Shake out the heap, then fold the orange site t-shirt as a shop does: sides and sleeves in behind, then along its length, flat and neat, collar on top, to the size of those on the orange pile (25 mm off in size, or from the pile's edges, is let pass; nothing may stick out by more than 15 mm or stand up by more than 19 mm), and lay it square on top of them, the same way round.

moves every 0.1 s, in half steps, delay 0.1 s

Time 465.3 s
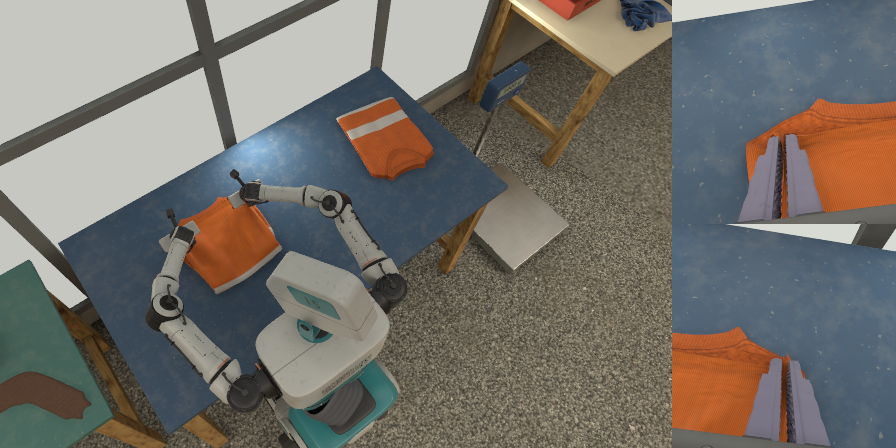C561 R420920518464581545578501562006e511841462 L369920475465582546579499561006e396839374

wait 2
R507504504 L497502496
R509496500 L498494495
R510488499 L501486494
R509480496 L504478493
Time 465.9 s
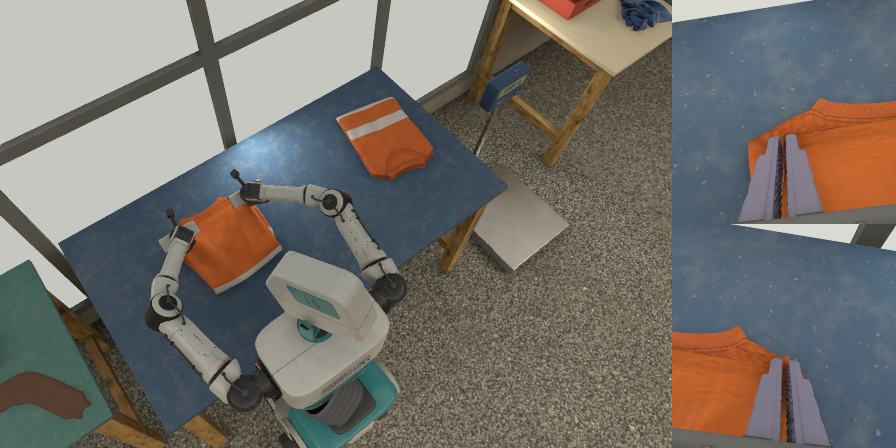C561 R421919518464582545579500562006e512839462 L369918474465582545579500561006e396838373

R507476495 L505474491500500500495
R506474494 L506474490
R507476492 L507476492
R507480492 L507482495
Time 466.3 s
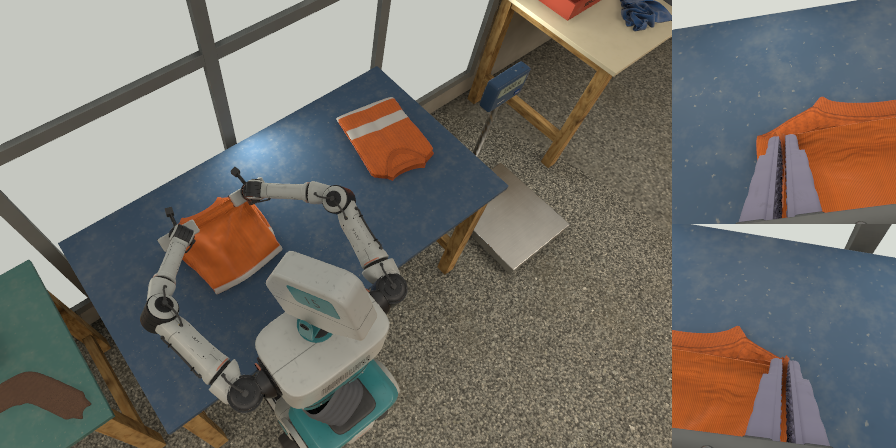C561 R423913516465582545579500562006e514835463 L370913472465582545579500561003e394833370

L504490497
R501498498
L498500499
hold
hold
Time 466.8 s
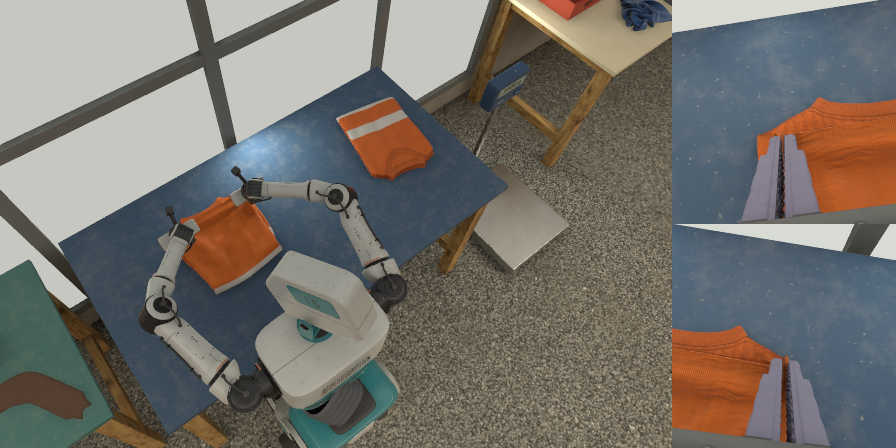C561 R423912516465582545579500562006e515834463 L370911472465582545579500561003e394832370

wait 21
R499498502
hold
R500500500
hold
hold
R504494497498496503500 L502494497504504497500
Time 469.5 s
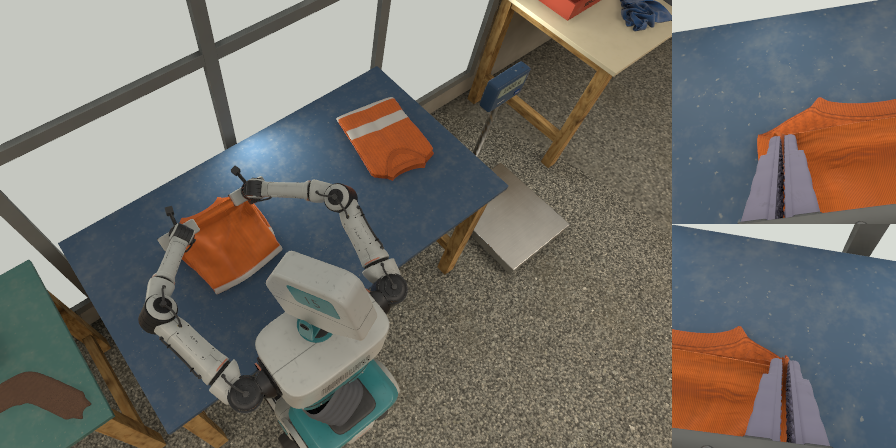C561 R423912516465582545579500562006e515834463 L370911472465582545579500561003e394833370

R506488494497492510500 L503488495509508496500
R507482492497490514500 L506484494513510493500
R506482490494488515500 L506482494514512492500
R508482491494486515500 L507480492514512492500
